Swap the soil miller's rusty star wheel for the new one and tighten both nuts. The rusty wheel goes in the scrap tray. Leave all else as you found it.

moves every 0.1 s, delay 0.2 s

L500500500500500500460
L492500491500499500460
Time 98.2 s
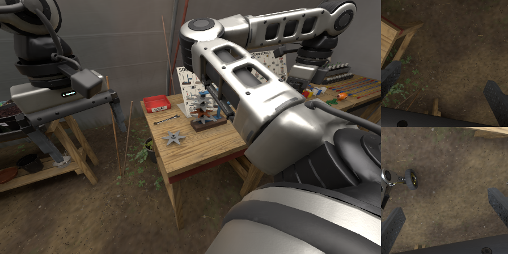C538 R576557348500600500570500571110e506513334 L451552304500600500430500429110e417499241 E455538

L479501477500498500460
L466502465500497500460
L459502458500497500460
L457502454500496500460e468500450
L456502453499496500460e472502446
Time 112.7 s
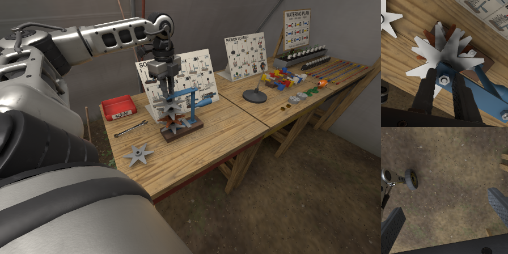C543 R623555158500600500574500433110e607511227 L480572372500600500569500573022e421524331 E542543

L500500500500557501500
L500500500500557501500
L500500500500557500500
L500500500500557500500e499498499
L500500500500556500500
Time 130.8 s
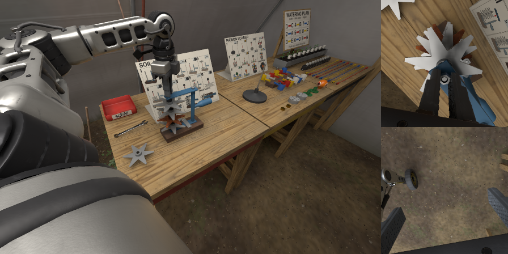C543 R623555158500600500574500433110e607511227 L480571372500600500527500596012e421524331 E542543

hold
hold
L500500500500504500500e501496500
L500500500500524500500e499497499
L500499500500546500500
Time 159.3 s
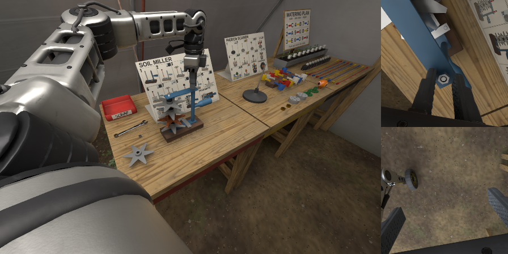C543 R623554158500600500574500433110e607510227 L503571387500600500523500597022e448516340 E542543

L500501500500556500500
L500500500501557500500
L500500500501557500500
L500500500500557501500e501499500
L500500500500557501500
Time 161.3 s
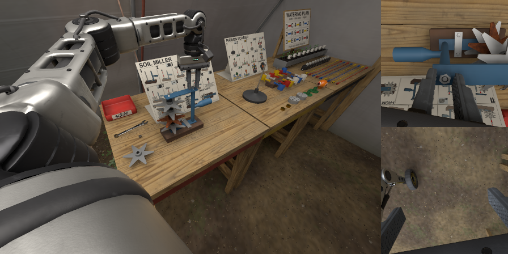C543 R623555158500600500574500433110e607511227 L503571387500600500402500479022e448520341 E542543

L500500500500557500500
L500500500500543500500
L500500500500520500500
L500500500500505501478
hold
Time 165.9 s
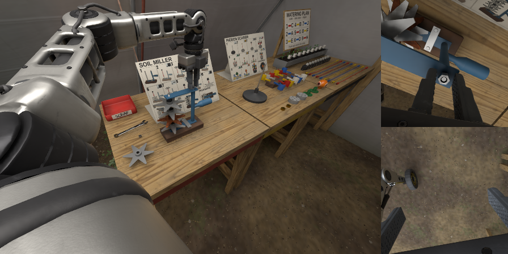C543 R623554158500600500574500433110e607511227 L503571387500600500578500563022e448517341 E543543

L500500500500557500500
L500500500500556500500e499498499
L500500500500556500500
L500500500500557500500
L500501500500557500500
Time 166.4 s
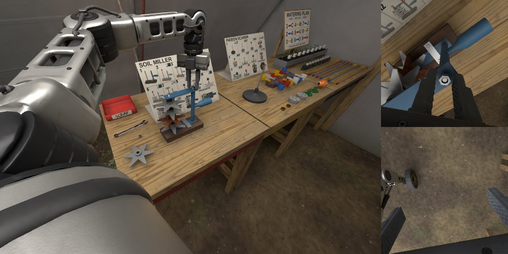C543 R623554158500600500574500433110e607511227 L503571387500600500587500450022e448518341 E543543

L500500500500557500500
L500500500500557500500
L500500500500556500500
L500500500500556500500e500499500
L500500500500557500500
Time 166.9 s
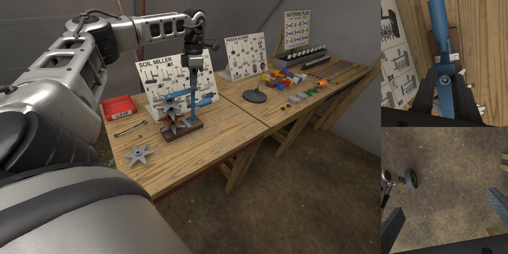C543 R623555158500600500574500433110e607511227 L503571387500600500496500400022e448520341 E542543

L500499500500557500500
L500500500500557500500
L500500500500557500500
L500501500500556500500e500499500
L500500500500556500500
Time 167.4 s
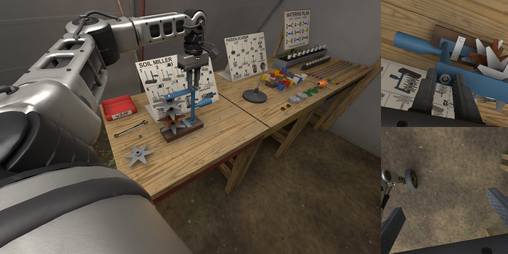C543 R623555158500600500574500433110e607511227 L503571387500600500414500449022e448520341 E542543

L500499500500557500500
L500500500500557501500
L500500500500552501500
L500500500500532500500
L500500500500511500478
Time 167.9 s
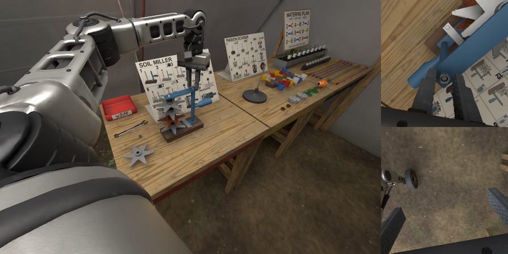C543 R623555158500600500574500433110e607511227 L503571387500600500414500551022e447521341 E543543

hold
hold
hold
L500500500500496500500
L500500500500476500500
L500500500500455500500e500496499
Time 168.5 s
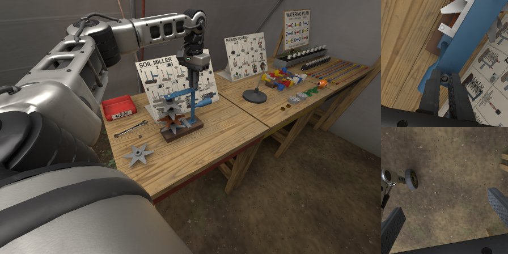C543 R623555158500600500574500433110e607511227 L503571387500600500425500566012e448521341 E542543

L500500500500446500500
L500500500500444500500
L500500500500444500500
L500500500500444499500
L500500500500444500500
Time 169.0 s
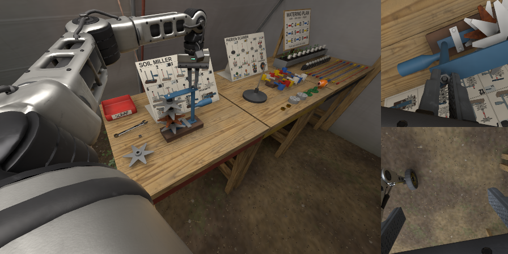C543 R623554158500600500574500433110e607511227 L503571387500600500400500493012e448520341 E542543

L500500500500444500500e501495500
L501500500501444500500
L501500500501444500500
L501500501500444499500
L501500501500444499500
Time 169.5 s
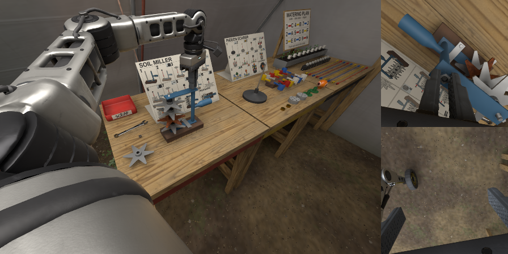C543 R623555158500600500574500433110e607511228 L503571387500600500459500409012e448519341 E542543

L501500501501444500500
L501500501501444500500
L501500501501444500500e500496499
L501500501501444500500
L501500501500444499500
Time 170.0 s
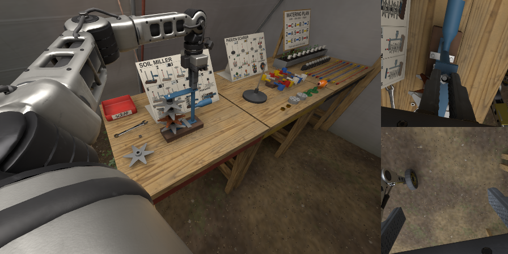C543 R623555158500600500574500433110e607511228 L503571387500600500560500420012e448519341 E542543

L500500502500444499500
L500500502501444500500
L500500502501444500500e499497499
L500500502501444500500
L500500502500448500500
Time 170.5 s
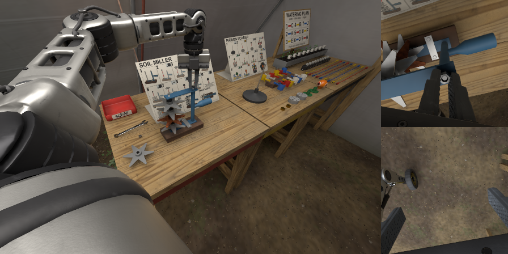C543 R623555158500600500574500433110e607511228 L503571387500600500599500515012e448518341 E542543

L500498501500467500500
L500496501
hold
hold
hold
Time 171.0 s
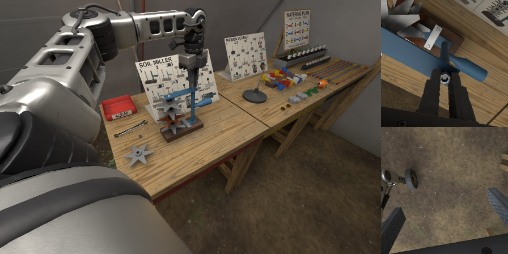C543 R623555158500600500574500433110e607511227 L503570387500600500564500577012e448517341 E542543

L501490500500504500500
L504481499500511500500
L509487498500526500500
L514499498500541500500
L518506498500548500500e514500502
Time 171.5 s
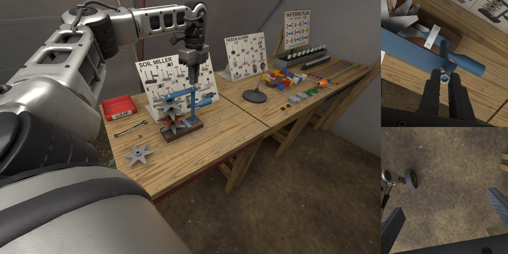C543 R623555158500600500574500433110e607511227 L504565387500600500570500571012e449516340 E543543

L519508498500551500500e514500501
L520513497501552500500e515502502
L522520495501552500500e515508503
L524528493500552500500e517511503
L526534492500553500500e519515503
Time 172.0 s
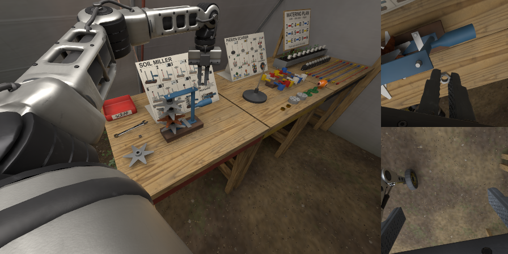C543 R623555158500600500574500433110e607511228 L514568385500600500599500489012e457516341 E542543

L527541491500553500500e520519502
L528545489500552500500
L529547489500552500500
L529547489500552499500
L529548489500552499500
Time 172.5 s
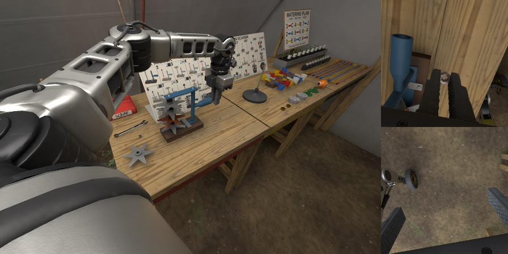C543 R623554158500600500574500433110e607511227 L530591380499600500535500406012e471528342 E542543

L527547490500550500500
L520543492500538500500
L513538495501524499500
L506529498501512499500
L502520500500504500500
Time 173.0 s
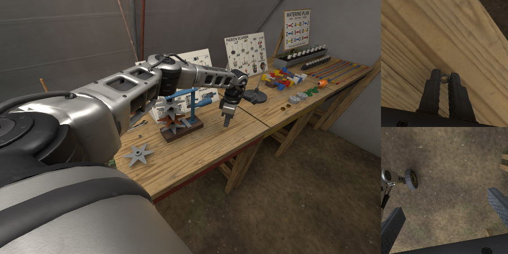C543 R623555158500600500574500433110e607511227 L543615375499600500456499410012e484540339 E543543

L500510501
hold
hold
L499501500500500500514
hold
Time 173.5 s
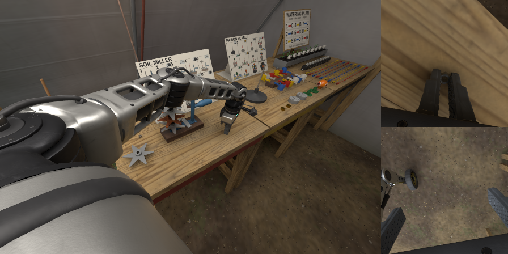C543 R623554158500600500574500433110e607511228 L545624374500600500446500416012e488545337 E543543

hold
L500500500
L500497500
L498483500500499500500
L495466501500497500520
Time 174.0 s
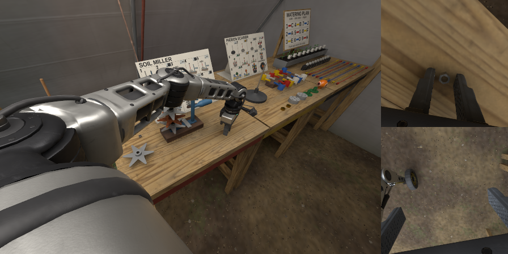C543 R623554158500600500574500433110e607511227 L544624374500600500446500416026e487545337 E542543

L485454502500490500500
L474449503500484500500
Re500500500 L468447504500481500500e461467509
L466447504499480500500
L466447504499479500500
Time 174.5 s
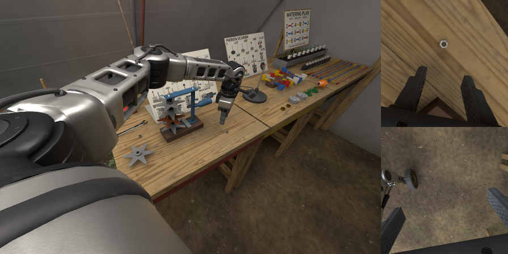C543 R623554158500600500574500433110e607511227 L534599376500600501465501406046e471530342 E543543

L466447504499479500500
L465447504499479501500
L463451504499478501500
L458465505500473500500
L453481506500468500500
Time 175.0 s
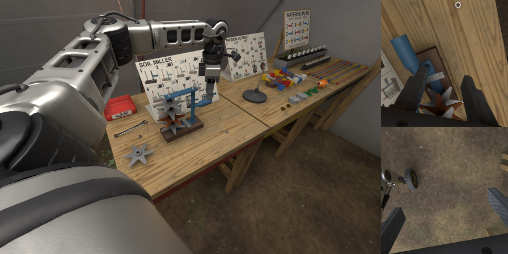C543 R623554158500600500574500433110e607511227 L517573378500600500501500400046e456520342 E543543

L455497506499470501500
L463509504499475501500
L478518503500484500500
L491522501500493500500
L498514500
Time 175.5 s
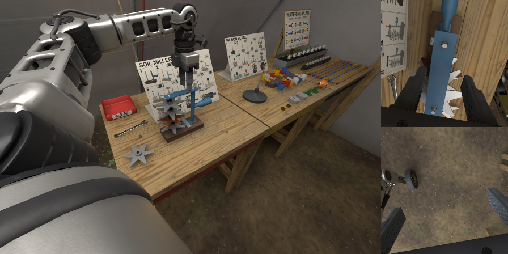C543 R623554158500600500574500433110e607511227 L495568380500600500550500414046e438520338 E542543

L499504500500500500460
L500500500500500500460
L500500500500500500460
hold
hold
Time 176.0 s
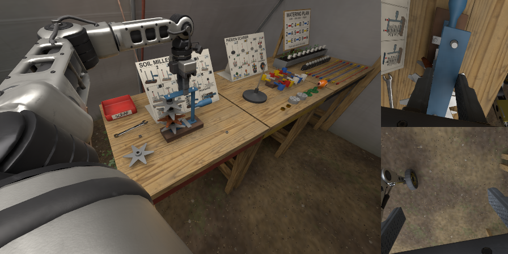C543 R623554158500600500574500433110e607511227 L493573380500600500553500415029e435522338 E542543

hold
L500490500e502492500
L501479500e503490500
L506478498
L512484494
L527492487
L541501479
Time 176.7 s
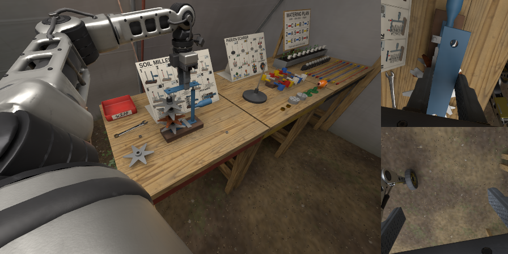C543 R623555158500600500574500433110e607511227 L495567380500600500553500415029e436519338 E542543

L544513477
L539525479
L526539484
L514551488e508513503
L507558490e507515503
